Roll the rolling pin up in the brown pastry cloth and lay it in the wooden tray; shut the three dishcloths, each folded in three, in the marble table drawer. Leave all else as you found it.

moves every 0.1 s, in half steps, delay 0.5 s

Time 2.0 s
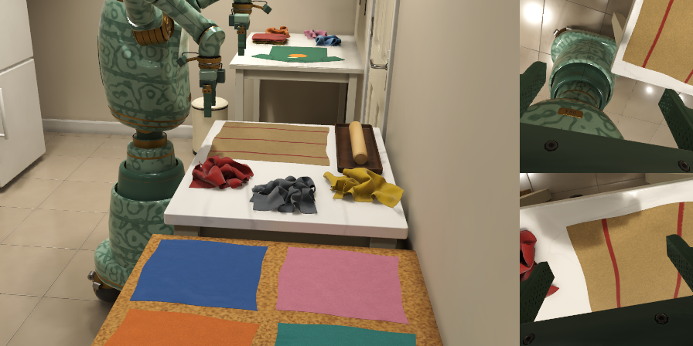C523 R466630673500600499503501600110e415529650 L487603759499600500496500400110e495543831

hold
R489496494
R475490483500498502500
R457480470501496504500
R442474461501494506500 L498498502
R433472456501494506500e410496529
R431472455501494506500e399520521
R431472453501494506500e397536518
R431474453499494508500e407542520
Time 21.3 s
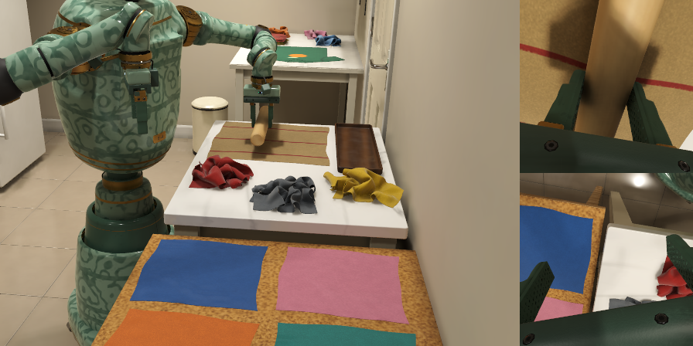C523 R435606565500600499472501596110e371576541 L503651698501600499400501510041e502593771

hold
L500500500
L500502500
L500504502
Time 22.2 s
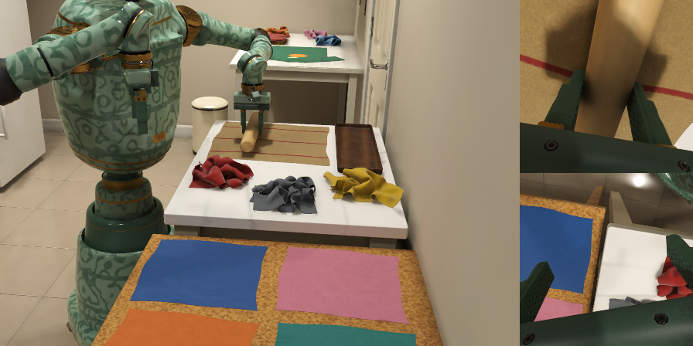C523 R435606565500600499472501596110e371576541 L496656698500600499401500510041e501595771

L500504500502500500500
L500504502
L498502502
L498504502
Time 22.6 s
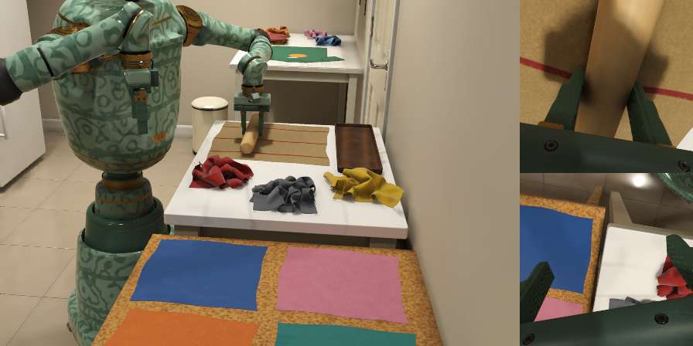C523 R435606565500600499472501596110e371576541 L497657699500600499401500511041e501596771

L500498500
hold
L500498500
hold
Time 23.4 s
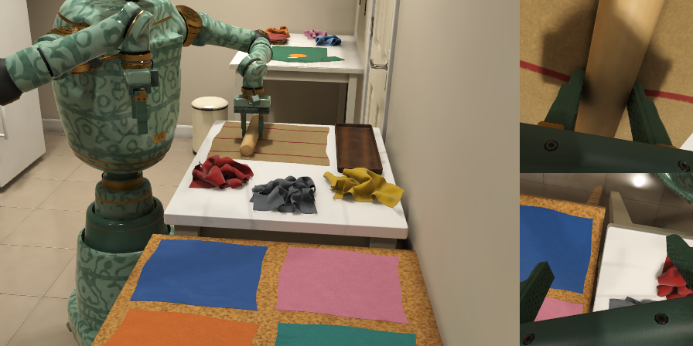C523 R435606565500600499472501596110e371576541 L497658698500600500401500511041e501597771

L498500500
hold
hold
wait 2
L500500500500500500494
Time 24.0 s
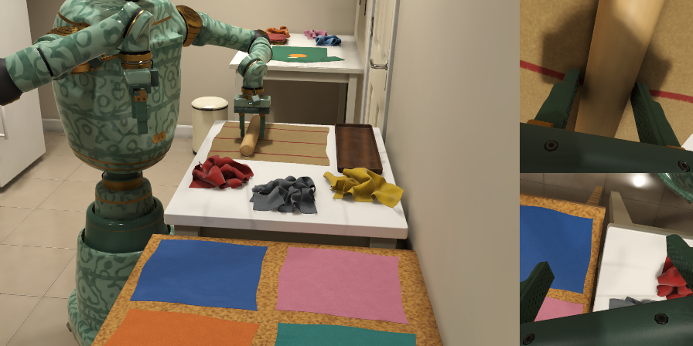C523 R435606565500600499472501596110e371576541 L497658699500600500401500511051e501596771

hold
hold
L500498502500500500503
hold
L500500500500500500504
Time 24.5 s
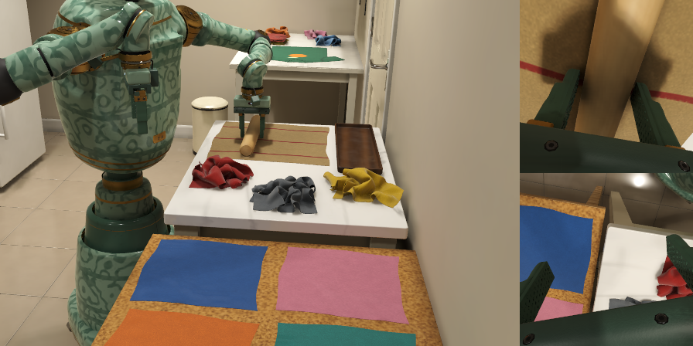C523 R435606565500600499472501596110e371576541 L496658698500600500401500511050e501597771

hold
L498496500500500500508
L498486502
L500474502
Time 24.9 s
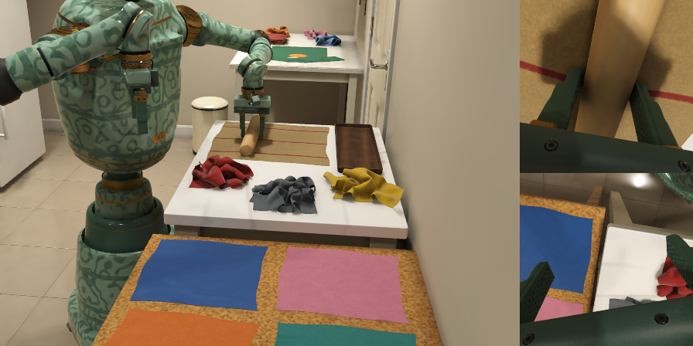C523 R435606565500600499472501596110e371576541 L496658699500600500401500511048e501597771

L500454500
L498438500
L500432500
L500440500
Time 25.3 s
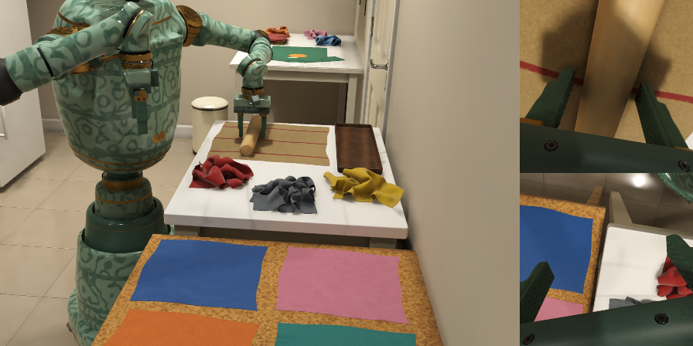C523 R435606565500600499472501596110e371576541 L496658699500600500401500511060e501597771

L498456500
L500474500
L500488500
hold
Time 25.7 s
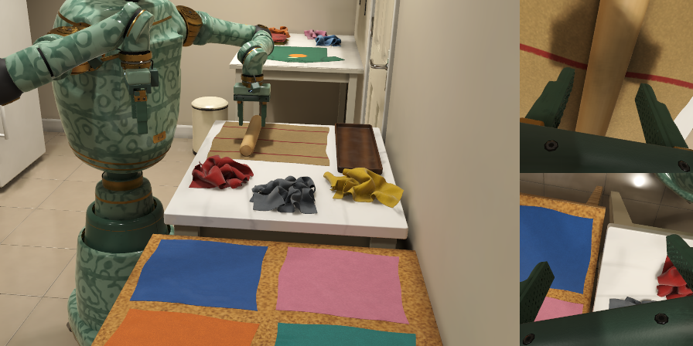C523 R435606565500600499472501596110e371576541 L496647699500600500401500511060e502592771

hold
hold
hold
B499501502
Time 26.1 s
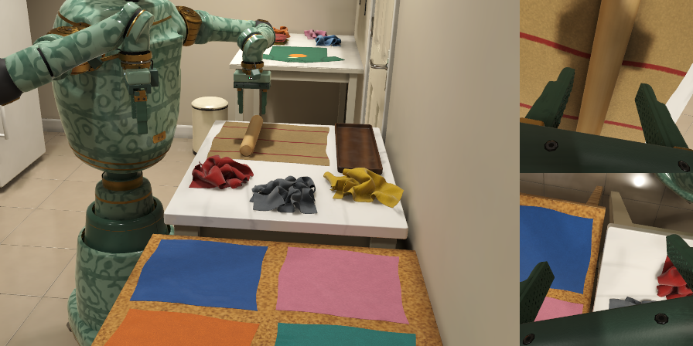C523 R435606565500600499472501596110e371576541 L496638699500600500401500511060e504588771

B494505511
B486510526
B478516542
B471521555
B466525562
B463526567
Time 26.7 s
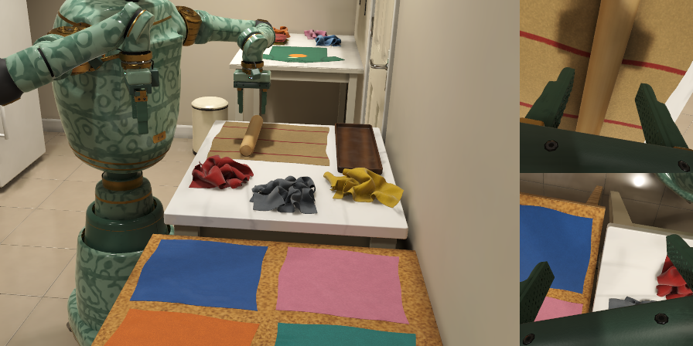C523 R435606565500600499471500596110e372576541 L496638699500600501401500511060e504587771

B464525566
B465524563
B471521553
B478516542
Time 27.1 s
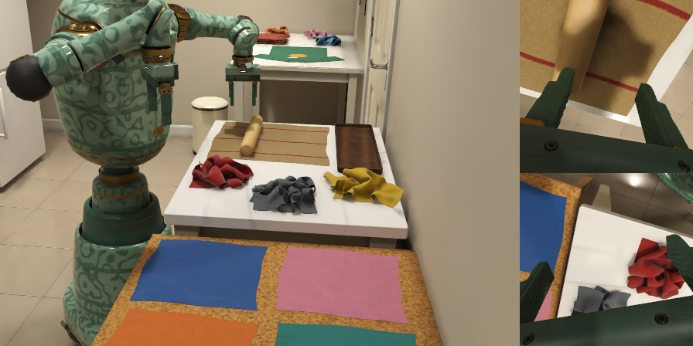C523 R445606584500600500458500591110e383576549 L487639725500600501400500497060e487587793

B486510527
B494504511
hold
hold
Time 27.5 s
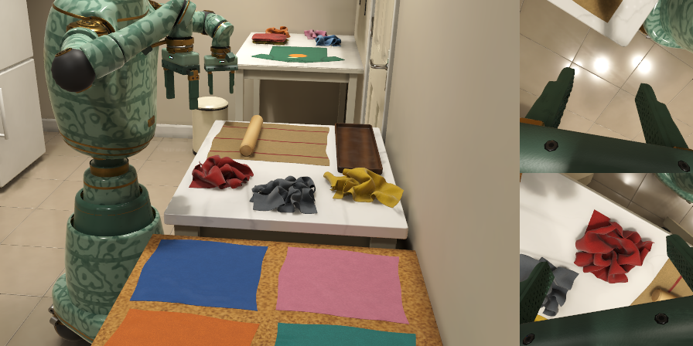C523 R454606613500600499441501581110e401576567 L467639759500600500403500477060e453587826

hold
hold
hold
hold
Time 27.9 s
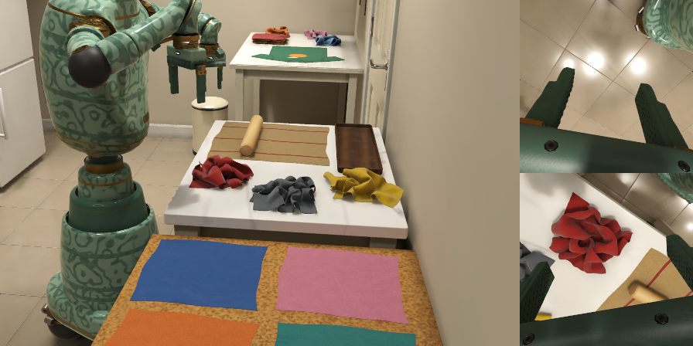C523 R456606622500600499436501577110e407576575 L458638770500600500404500470060e436587839

R503506519500494500494 L504500490500504500497
R507514542500488500483e535502510 L510500479500506500500
R512524559500480500500e550506517 L516500468500510500500
R514532570500476500490 L519502461500512500494
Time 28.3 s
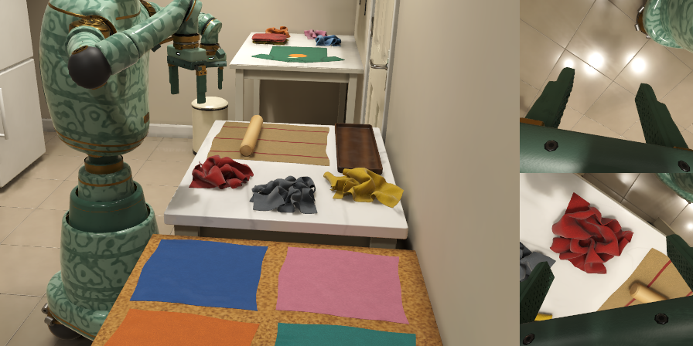C523 R456606622500600499436501577110e407576575 L459638769500600500404500470060e437587838

R513536573500474500500 L520504457500514500500
R514538571502474500489 L520504457500514500497
R515542568502476500500 L520504457498514500500
R515544566502476500489 L518506456498514498497
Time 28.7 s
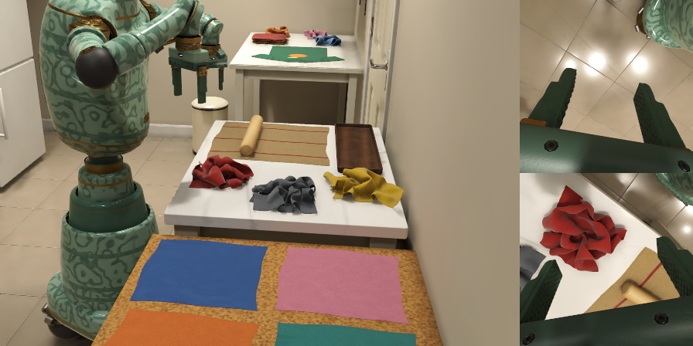C523 R457608628500600499431501573093e411576576 L460639766500600500404500474057e440588836

R514544561502474498500 L517508458500512498500
R514548561500474498489e543554542 L518508456500512500496
R512550557500474498500 L516510456500514500500
R513552553502474500493 L516512458498514500497
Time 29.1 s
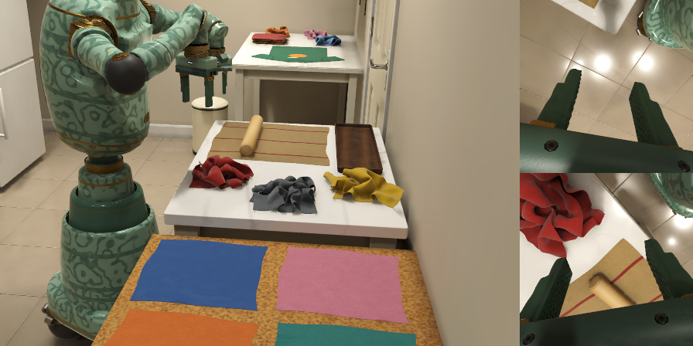C523 R460617644500600499418500558072e425581582 L465640757499600501401499484048e449591828

R514554549502476500500 L516514458498512500500
R512554547500480498495 L514516456500510500497
R512558545500482498500e508564546 L514526454500510498500
R513562541500482498496e498568546 L514536458498510498500
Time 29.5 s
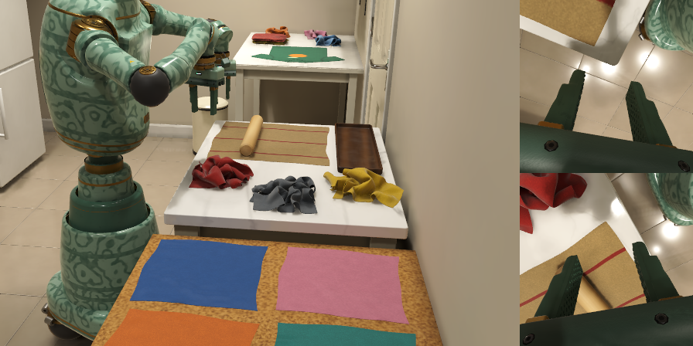C523 R464628658500600499409500541050e437591592 L469642747500600501400500494041e457594819

R510562536500484500500e491564541 L511540461498508500500
R509556530500488500500e488556534 L510540465500506500497
R507546519500490498500 L507534471500504500500
R506532513500492498500 L506524479500504498500e498528479
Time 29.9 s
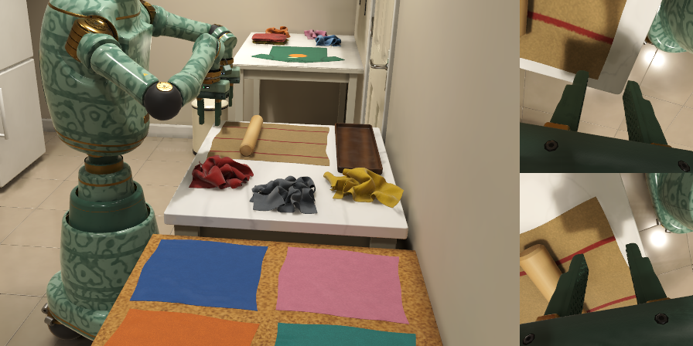C523 R467640669500600500403500524038e443602602 L472645737500600501400500503035e463598810

R503514507 L502510490
R500504502500500500497
R500500500500500500497
hold
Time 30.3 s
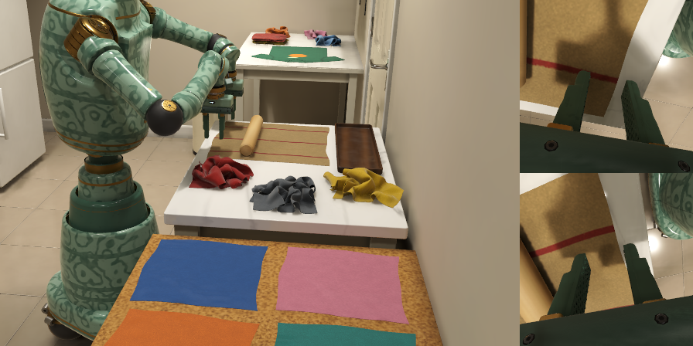C523 R469653676499600500401499513034e442616612 L475654729499600501400499509032e464605801

R498498500
R498498500
hold
hold
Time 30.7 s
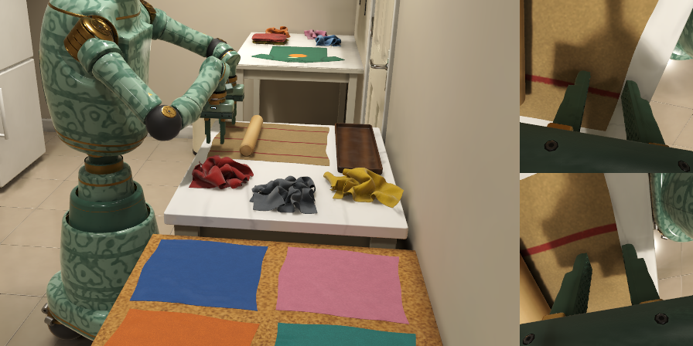C523 R470657677500600500401500510031e440620614 L475657727500600501401500511032e464609798

R502506500 L502506500
R506512499 L504512501500500502500
R506514499502500498500 L502516500
R506514499 L502514500
L500508500498500500500
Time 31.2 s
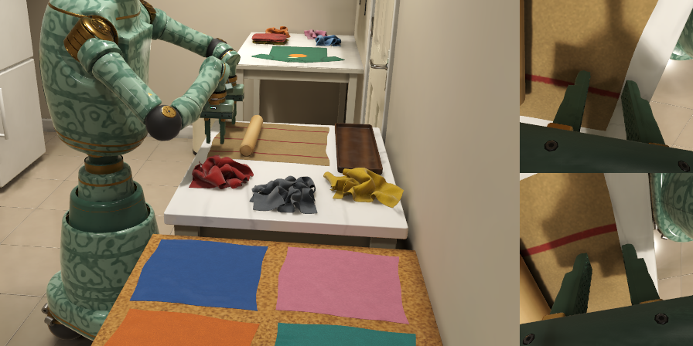C523 R470657677500600500401500510031e440620614 L475657727500600500401500511032e464609798

R502502500
hold
hold
hold
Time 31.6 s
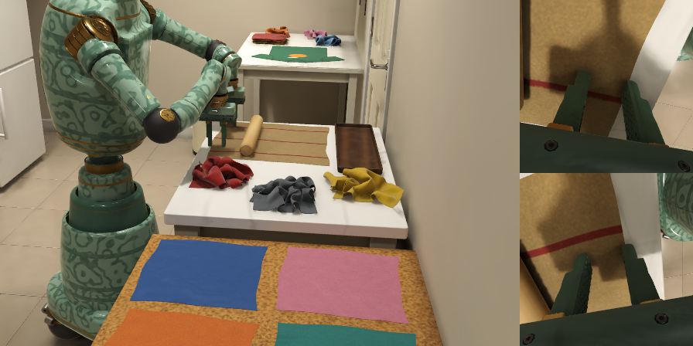C523 R471659677500600501401500510031e439622615 L476659727499600500401499511032e463610798

R498500500 L500502500
R498502500 L500504500
R500504500 L498504500
R500506500 L498504500
L500504502
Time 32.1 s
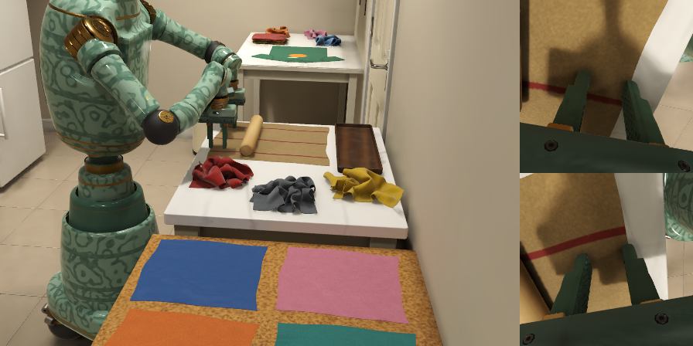C523 R471660677500600501401500510031e438623615 L476660727500600499401500511032e463611798

R498504502 L500506502
R498506502
hold
hold
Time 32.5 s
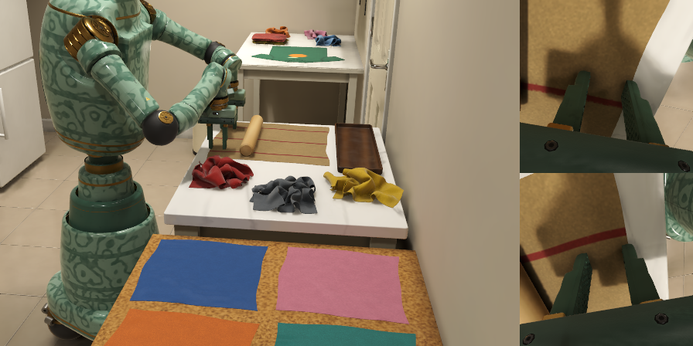C523 R471661677501600501401500510031e438624615 L476661727500600499401500511032e462612798

R500504500500500500497 L500504500500500500496
R502504500 L502504500
R504504499500502500496 L504504501500500498496
L504504501
R504504499500500500496 L504506501502498500496
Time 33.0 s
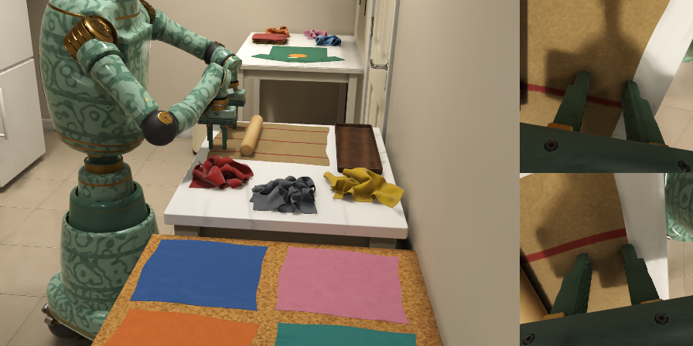C523 R471661677501600501401501510031e438624616 L476661727499600499401500511032e462612798

R504504499 L506504501
R504504499500500500496 L506504501500500500495
R506504501 L506504499
R506504501500500498496 L504504501500500498496
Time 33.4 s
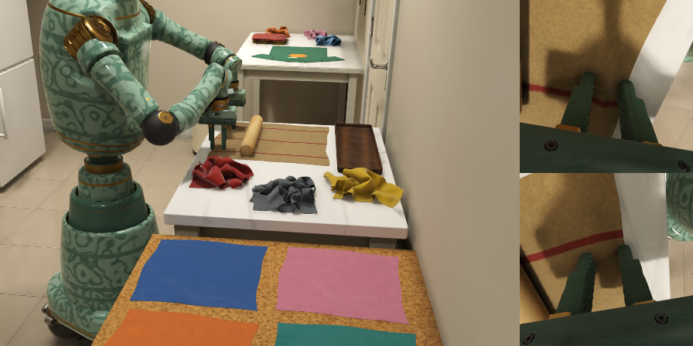C523 R472661677500600501401500511025e438624616 L477661727500600499401500511024e462612798

R504504499 L504506501
R502504498500500500497 L504506501500500500497
R504504499 L506504501
R506504499500500500497 L506504501500500500497
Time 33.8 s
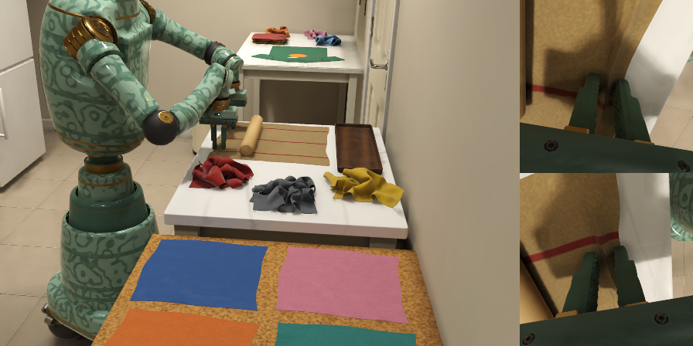C523 R472661677500600501401500511017e438624616 L477661727499600499401499510016e463612798

hold
R504504499500500500495 L504506501
hold
R504506499 L504504501
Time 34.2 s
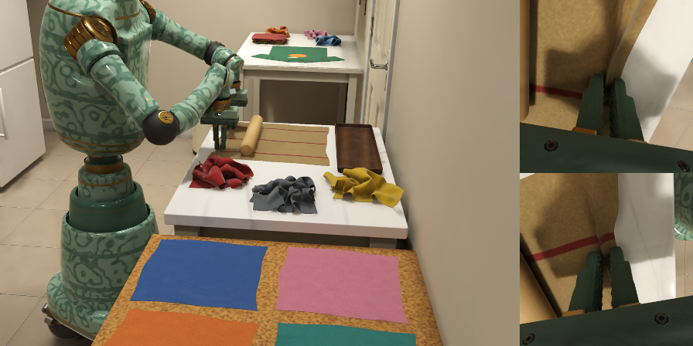C523 R473661677500600501401500511010e438624616 L478661727500600499401500511008e463612798

hold
R502504500
L502506500
hold
